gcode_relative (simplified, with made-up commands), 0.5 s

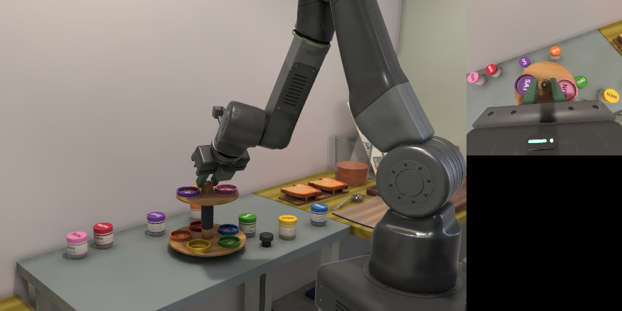R 494 201 960, 71 1 -71, 1 -100 0, 26. Camera -567 652 1309, 87 -42 -24, -43 -90 1

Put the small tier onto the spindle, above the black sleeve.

G91 G1 X-0.1 Y0.1 Z-7.0 A0.0 B0.0 C0.0 S45.7
